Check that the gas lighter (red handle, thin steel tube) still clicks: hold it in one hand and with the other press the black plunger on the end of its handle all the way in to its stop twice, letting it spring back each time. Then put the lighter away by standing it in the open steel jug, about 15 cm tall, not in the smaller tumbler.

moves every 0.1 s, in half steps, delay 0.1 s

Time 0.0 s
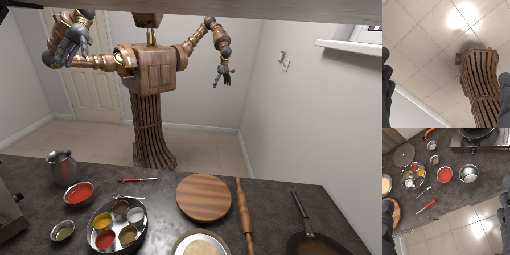C531 R379536444494573432411527536126t500425645i523574647m500574647r477574647e319549498 L563596582500600500423500436126t500576645i523426647m500426647r477426647e537494651

hold
Ri500503499r500503499
Ri500511495r500511495
Ri500517491r500517491
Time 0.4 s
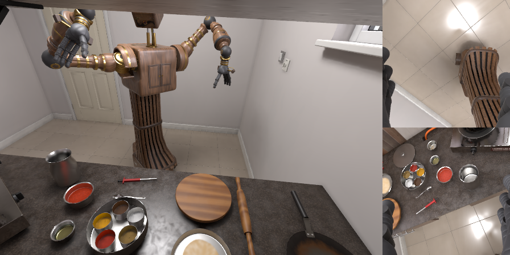C531 R379536444494573432411527536126t500425645i523577645m500574647r477577645e319549498 L563596582500600500423500436126t500576645i523426647m500426647r477426647e537494651

Ri500521487r500521487
Ri500516489r500516489
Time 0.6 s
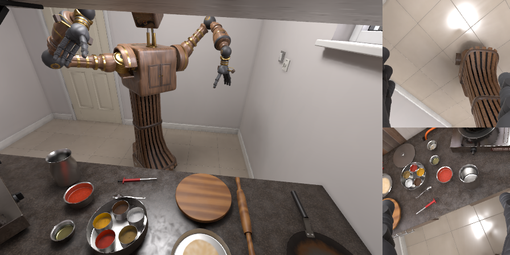C531 R379536444494573432411527536126t500425645i523590639m500574647r477590639e319549498 L563596582500600500423500436126t500576645i523426647m500426647r477426647e537494651

Ri500511492r500511492
Ri500507495r500507495
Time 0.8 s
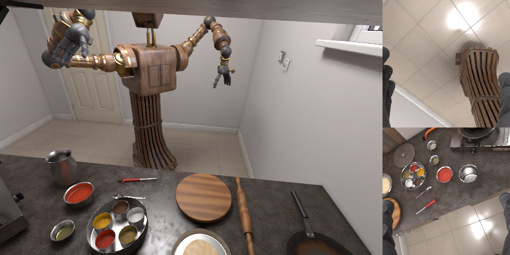C531 R379536444494573432411527536126t500424645i523598633m500574647r477598633e319549498 L563596582500600500423500436126t500576645i523426647m500426647r477426647e537494651

Ri500505496r500505496
Rt500501500m500499500
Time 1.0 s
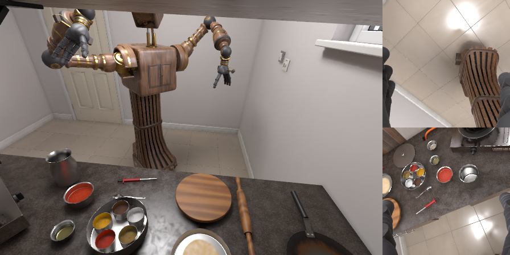C531 R379536444494573432411527536126t500424645i523602629m500574647r477602629e319549498 L563596582500600500423500436126t500576645i523426647m500426647r477426647e537494651

R506510492503502497500t500509500m500491500
R515528479508504492500t500512500m500488500e515520479
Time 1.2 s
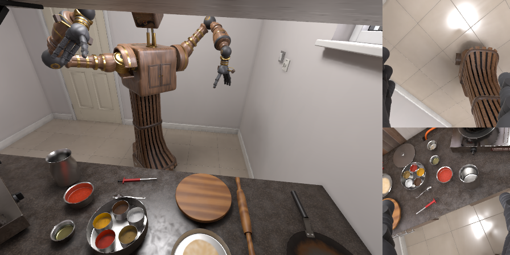C531 R380537443494574433411527537126t500427645i523600631m500571647r477600631e319548499 L563596582500600500423500436126t500576645i523426647m500426647r477426647e537494651

R526548466513506486500t500511500m500489500e526538464
R537566453518508481500t500509499m500490499e519526476
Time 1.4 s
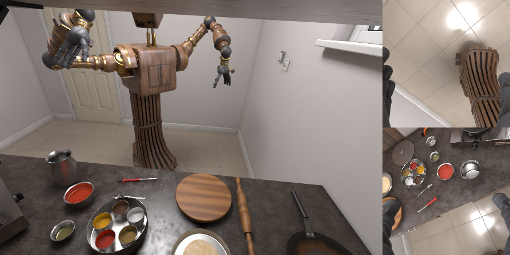C531 R382542440497577437414530540109t500435645i523600632m500562647r477600632e322553495 L563596582500600500423500436126t500576645i523426647m500426647r477426647e537494651

R539578452521510480500t500507499m500489499e511516487
R535578460520512480500t500506500m500489500e513514486
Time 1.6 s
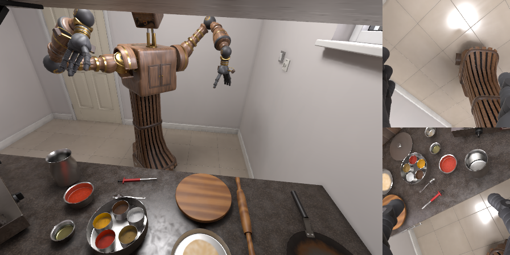C531 R387551434501582443418533546098t500439645i523600632m500555647r477600632e323555493 L563597581500600500423500436126t500576645i523426647m500426647r477426647e537494651

R533576462520512480500t500507500m500488500e518534481
R535580460520510480500t500507500m500487500e531560469
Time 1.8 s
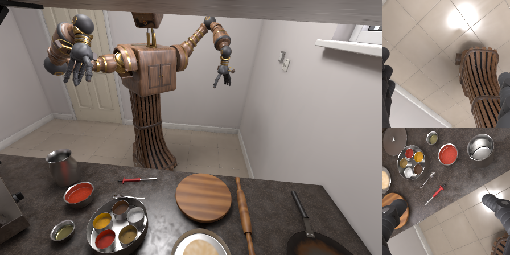C531 R391560430505586450423535553089t500442645i523600632m500549647r477600632e325558491 L563596582500600500423500436126t500576645i523426647m500426647r477426647e537494651

R536584457521512480500t500508500m500488500
R537588459521514478500t500509500m500488500
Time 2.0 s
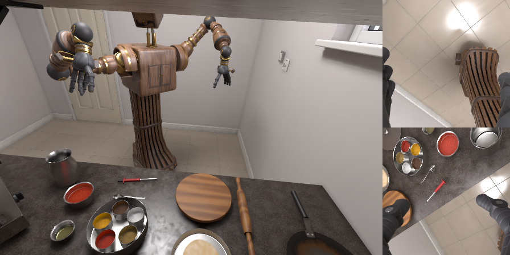C531 R395569426509590457428536559077t500446645i523600632m500541647r477600632e330568487 L563596582500600500423500436126t500576645i523426647m500426647r477426647e537494651

R535588462521512478500t500509500m500488500
R534586464523512479500t500509500m500495500
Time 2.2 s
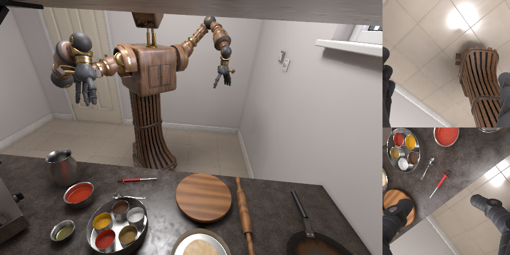C531 R399580421515592464434537566065t500451645i523600632m500534647r477600632e333574485 L563597581500600500423500436126t500576645i523426647m500426647r477426647e537494650

R535584468523514479500t500509500m500495500
R537586467521516480500t500509500m500497500
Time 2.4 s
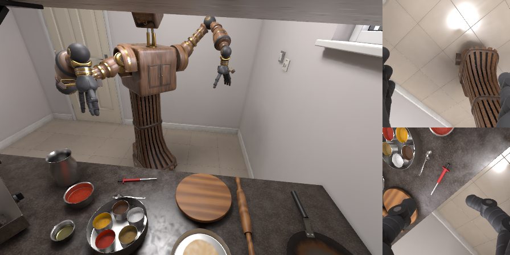C531 R403589418521594472441535573058t500456645i523600632m500532647r477600632e339583483 L563596582500600500423500436126t500576645i523426647m500426647r477426647e537494651

R534590466524516481500t500511500m500497500
R535592468524514481500t500511500
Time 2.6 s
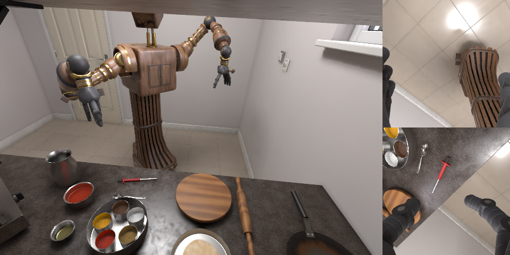C531 R407600414527594479449532580051t500461645i523600632m500529647r477600632e344590482 L563597582500600500423500436126t500576645i523426647m500426647r477426647e537495651

R536590472522514482500t500505499i500502498m500489498r500502498
R536590474523516484500t500503500i500503497m500499500r500503497
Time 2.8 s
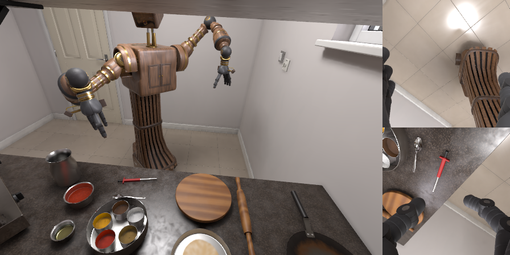C531 R411610411533593486455528585043t500467645i523600632m500527646r477600632e350596482 L563597582500600500423500436126t500576645i523426647m500426647r477426647e537495651

R535590476523516486500t500505499i500503498m500495499r500503498
R535592476523516486500t500503500i500504496m500505501r500504496
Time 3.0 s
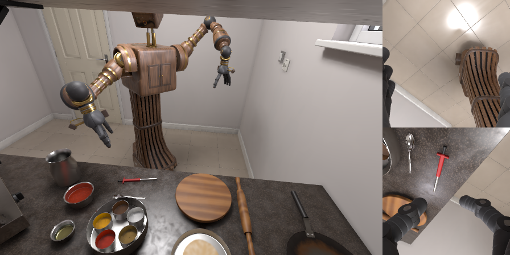C531 R415620408538592493462522590039t500468645i523600632m500525646r477600632e357601481 L563596582500600500423500436126t500576645i523426647m500426647r477426647e537495651

R536592474523518486500i500503497r500503497
R537590476523518484500
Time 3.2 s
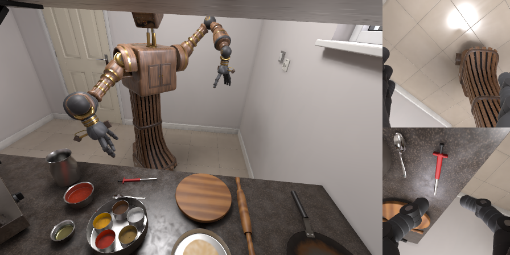C531 R419631405543590499469515594040t500470645i523602629m500527647r477602629e363605481 L563596582500600500423500436126t500576645i523426647m500426647r477426647e537494651

R537590476521518484500
R537590478519520487500
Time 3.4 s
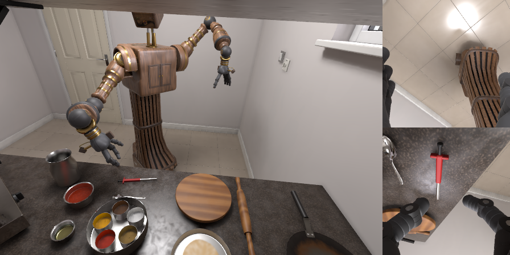C531 R424641402549587504477509597041t500470645i523603629m500528647r477603629e370607480 L563596582500600500423500436126t500576645i523426647m500426647r477426647e537494651

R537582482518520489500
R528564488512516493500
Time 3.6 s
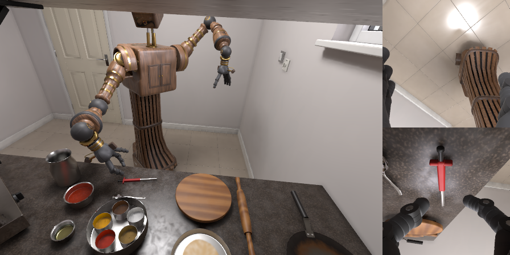C531 R428651400553584507484502599041t500470645i523603629m500528647r477603629e376608479 L563596582500600500423500436126t500576645i523426647m500426647r477426647e537494651

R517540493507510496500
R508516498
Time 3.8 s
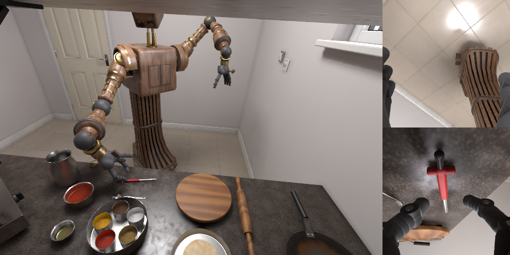C531 R430656400555583507488499599041t500470645i523603629m500528647r477603629e379608479 L563597581500600500423500436126t500576645i523426647m500426647r477426647e537494651

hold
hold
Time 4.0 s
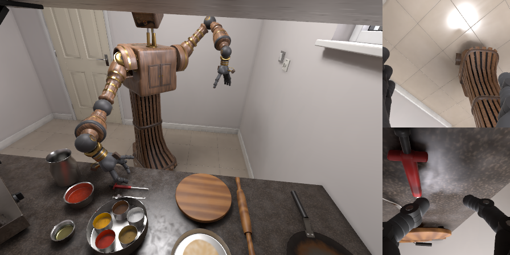C531 R431656399555583507489499599041t500470645i523603629m500528647r477603629e380608479 L563596582500600500423500436126t500576645i523426647m500426647r477426647e537494651

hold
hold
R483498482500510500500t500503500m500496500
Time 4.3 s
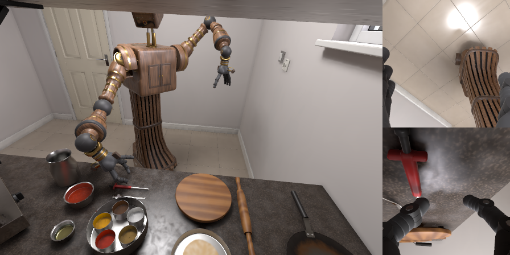C531 R431656399555583507489499599041t500470645i523603629m500528647r477603629e380608479 L563596582500600500423500436126t500576645i523426647m500426647r477426647e537494651

R468498465499520498500t500505500m500495500
R464496458499522498500t500505500m500495500
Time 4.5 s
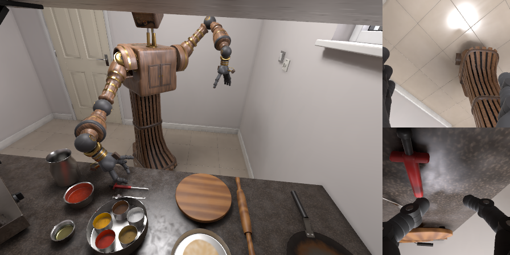C531 R428656397555583504494499600038t500471645i523603629m500527647r477603629e378607478 L563597582500600500423500436126t500576645i523426647m500426647r477426647e537494651

R467500461500522500500t500502500m500499500
R479512477500514500500t500505499i500498502m500491498r500498502
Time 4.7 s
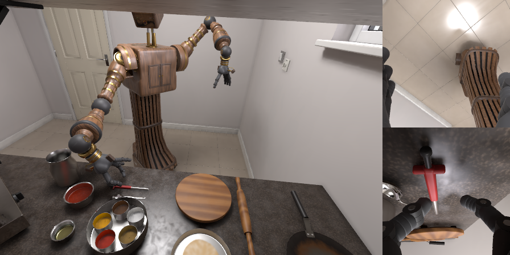C531 R424656392556583499502499600032t500474645i523603629m500524647r477603629e378604477 L563596582500600500423500436126t500576645i523426647m500426647r477426647e537494651

R490526494t500502500i500500501m500498500r500500501
R496526501t500505499i500498502m500492498r500498502
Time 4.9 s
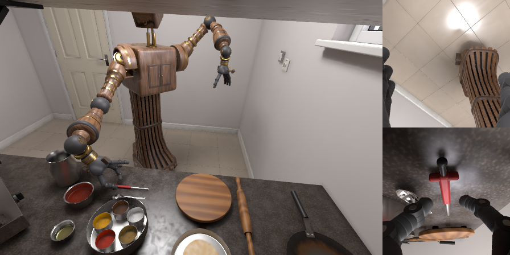C531 R422658390556583497506499600028t500475645i523602629m500521646r477602629e379604477 L563596582500600500423500436126t500576645i523426647m500426647r477426647e537494651

R496520501t500501501i500500499m500502501r500500499
R496512501
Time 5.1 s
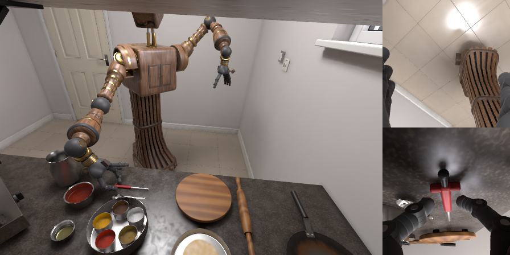C531 R422661390556583497506499600023t500477644i523601631m500518646r477601631e379604477 L563597582500600500423500436126t500576645i523426647m500426647r477426647e537494651

R498506501t500499500i500503497r500503497
R500504500t500499500i500502498r500502498
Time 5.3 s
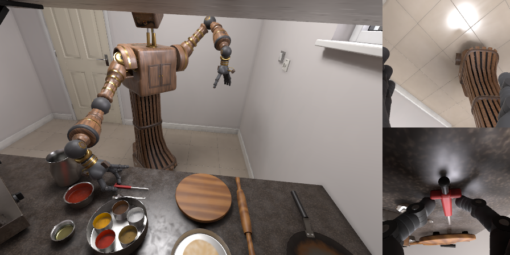C531 R422662390556583497506499600025t500478645i523599632m500521647r477599632e379604477 L563596582500600500423500436126t500576645i523426647m500426647r477426647e537494651

Rm500501500
Rt500498501
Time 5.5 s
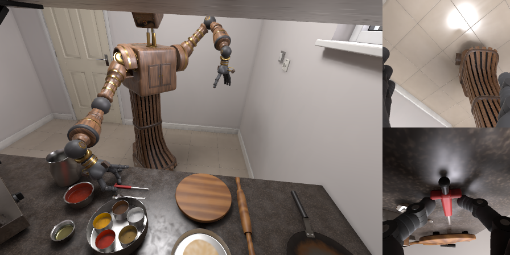C531 R422662390556583497506500600026t500478645i523599633m500521647r477599633e379604476 L563596582500600500423500436126t500576645i523426647m500426647r477426647e537494651

hold
Rt500502501i500505496m500495500r500505496
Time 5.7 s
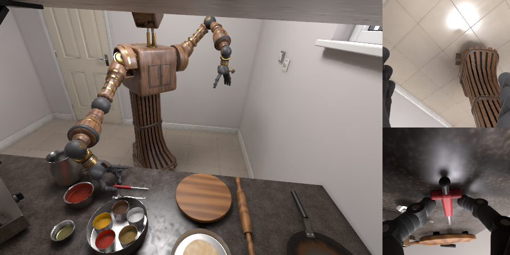C531 R422662390556583497506500600026t500478644i523598633m500522647r477598633e379604477 L563596582500600500423500436126t500576645i523426647m500426647r477426647e537494651

Rt500504501
R499502502t500505500m500495500
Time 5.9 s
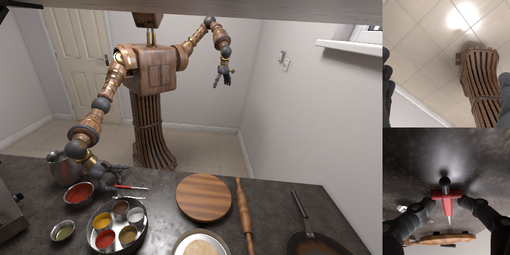C531 R422662390556583497507500600024t500478645i523599632m500520647r477599632e379604477 L563597582500600500423500436126t500576645i523426647m500426647r477426647e537494651

Rt500506500m500494500
Rt500506500m500495500
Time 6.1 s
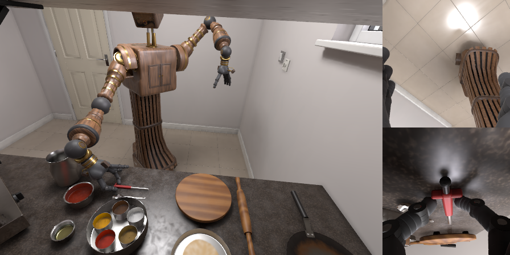C531 R421662390556583496507500600019t500480645i523601631m500517647r477601631e379604477 L563597582500600500423500436126t500576645i523426647m500426647r477426647e537494651

Rt500506500m500494500
Rt500506500m500494500
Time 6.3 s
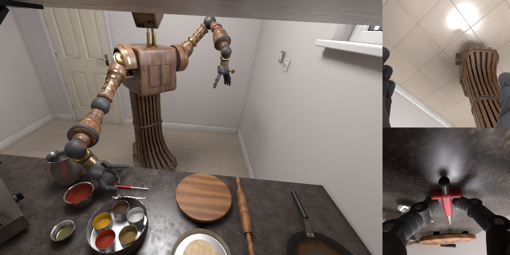C531 R421662390556583496507500600014t500483646i523601630m500514647r477601630e379604477 L563596582500600500423500436126t500576645i523426647m500426647r477426647e537494651

Rt500507499m500500499 Lt500499501
Rt500504498i500501499m500495498r500501499 Lt500482507i500508504m500508504r500508504
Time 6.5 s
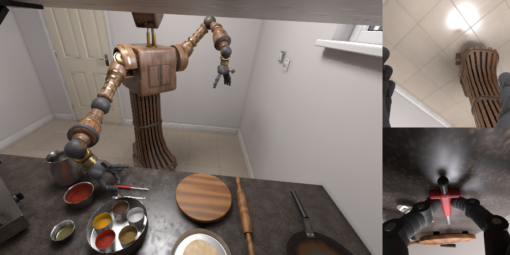C531 R421661390556583496507500600011t500484646i523601630m500513648r477601630e379604477 L563596582500600500423500436126t500576645i523426647m500426647r477426647e537494651

Rt500504498i500498501m500493497r500498501 Lt500448511i500530510m500530510r500530510
Ri500497503m500491497r500497503 Lt500418502i500552510m500552510r500552510
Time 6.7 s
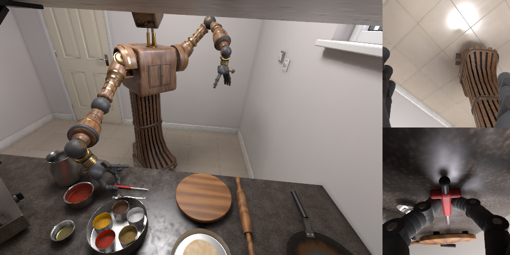C531 R421662390556583496507500600010t500485646i523601631m500513647r477601631e379604477 L563596582500600500423500436121t500568649i523430649m500430649r477430649e537494651

Ri500497502m500493497r500497502 Lt500400478i500550506m500550506r500550506
Rt500504499i500499501m500493498r500499501 Lt500425474
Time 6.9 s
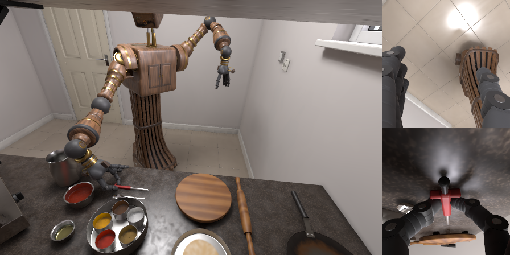C531 R422662390556583497506500600010t500485645i523598634m500512647r477598634e379604477 L563596582500600500423500436044t500522656i523460657m500460657r477460657e537494651

Lt500455477
Ri500497502m500494498r500497502 Lt500483489i500512498m500512499r500512498
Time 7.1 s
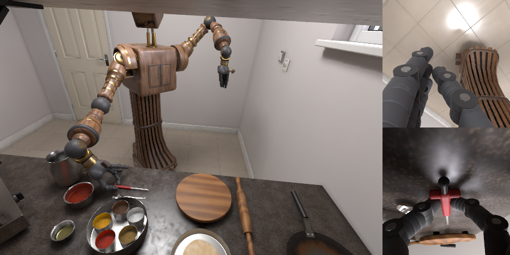C531 R422662390556583497506500600010t500485645i523597634m500512647r477597634e379604477 L563596582500600500423500436000t500482644i523481657m500471658r477481657e537494651

Ri500498501r500498501 Lt500493495i500510496m500523495r500510496
Lt500503499i500511485m500527484r500511485
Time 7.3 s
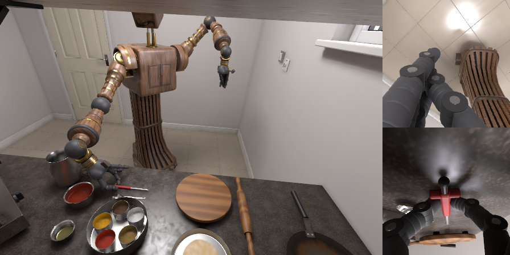C531 R422662390556583497506500600010t500485645i523595635m500512647r477595635e379604477 L563596582500600500423500436000t500480644i523487656m500468658r477487656e537494651

Rt500505498i500497502r500497502 Lt500511499i500505467m500525465r500505467
Lt500517499i500495459m500514455r500495459
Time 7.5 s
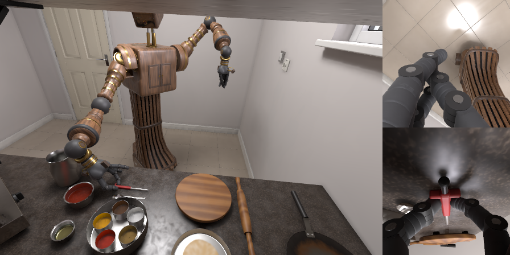C531 R422662390556583497506500600010t500485645i523595635m500512647r477595635e379604477 L563596582500600500423500436000t500483644i523498647m500475653r477498647e537494651

Lt500518501i500490469m500513463r500490469
Lm500511473
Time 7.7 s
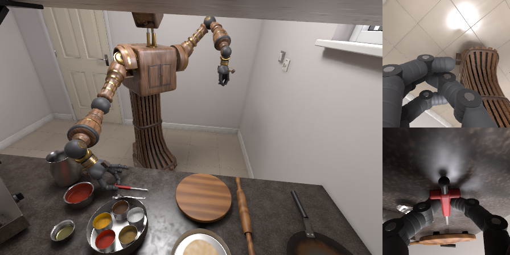C531 R422662390556583497507500600010t500485645i523593636m500512647r477593637e379604477 L563596582500600500423500436000t500492642i523496618m500481629r477496618e537494651

Lt500508501
Lt500504500i500498498m500499496r500498498
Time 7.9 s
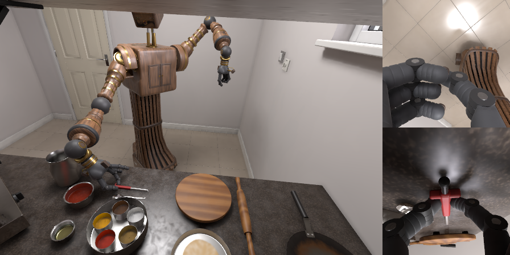C531 R422662390556583497506499600010t500485645i523593637m500512647r477592637e379604477 L563596582500600500423500436000t500500645i523491610m500487613r477491610e537494651

R500502500t500509497m500487495 L500500500498500501500t500501499m500501496
R500490500t500518492i500497502m500473486r500499501 L503508497492506500500t500499500
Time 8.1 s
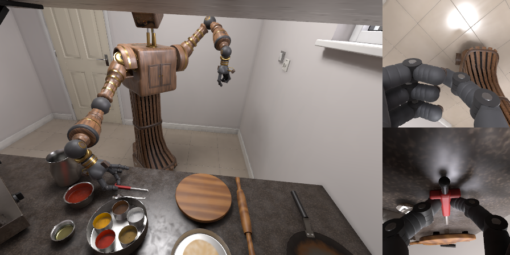C531 R421662390556583497507499600010t500485645i523593637m500512647r477592637e379604476 L563596582500600500423500436000t500501644i523490609m500486611r477490609e538495651

R499476502t500526486i500494504m500461475r500495503 L507518494484510500500t500500501m500502498
R499458504t500524487i500493504m500464477r500494504 L506526492475514498500t500500501
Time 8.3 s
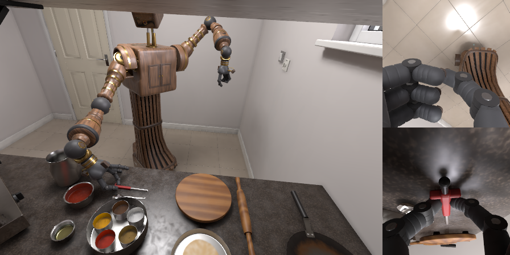C531 R422661390556583497506499600008t500486645i523592638m500511647r477592638e378604477 L564598581500600496421497439000t500501644i523489608m500487609r477489608e540500657

R501446504t500518491i500493504m500472484r500493504 L504530491468516498500t500500501
R522454511505502497500t500514494i500493504m500478489r500493504 L504532482467516499500
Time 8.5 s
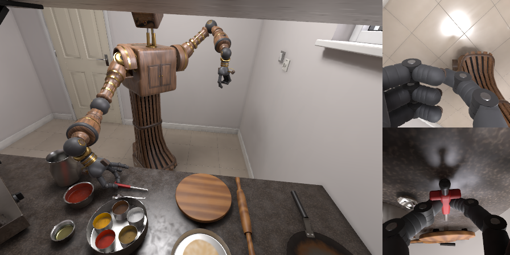C531 R422655390556583497506499600007t500486645i523587640m500511647r477587641e377604477 L564601580500599485418491444000t500501645i523489608m500488609r477489608e545511667

R551472521512506493500t500516493i500493504m500474486 L503534472468516498500t500499500m500501499
R572482528516508490500t500520491i500494503m500469482r500495502 L499534467472516497500
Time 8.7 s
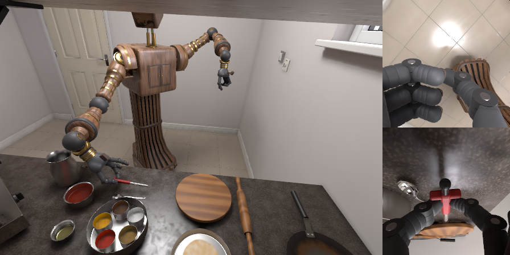C531 R425651392557582499508496600007t500486645i523583643m500511647r477583643e378605477 L565605577498596472414484451000t500501645i523489608m500488609r477489608e550525674

R577484533518508489500t500522489m500466479 L497532468474516497500
R579482539520508490500t500525487m500463476r500497501 L497530472476514496500
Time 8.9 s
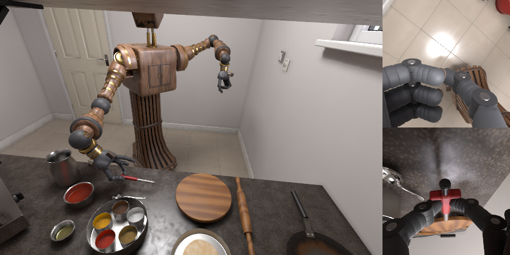C531 R434649395561580502511490599007t500486645i523580645m500511647r477580644e380607478 L565608573497593462411480458000t500500645i523489608m500489608r477489608e552537678

R575484540518508491500t500526486i500498500m500462474r500498501 L495528474478512496500
R572488539516506491500e514512507 L496528476480510495500e503656520
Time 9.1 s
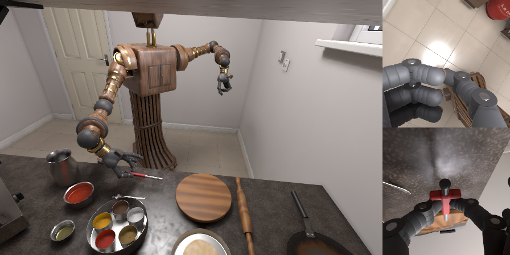C531 R443647400563577506514481597007t500487645i523579645m500511647r477579644e383609479 L564612569496589454409478465000t500500645i523489608m500489608r477489608e553548680

R567494534517506493500e530514511 L497528474482510496500e497670511
R562496531515506494500 L496528468482508496500
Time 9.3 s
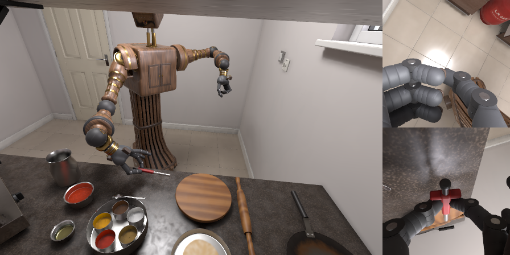C531 R450646404566575509515475596007t500487645i523577645m500511647r477578645e387610480 L564614567496585448407477470000t500500645i523489608m500489608r477489608e553567682

R560498530513506494500 L496526470486506495500
R558498532513508494500 L494524471486508495500
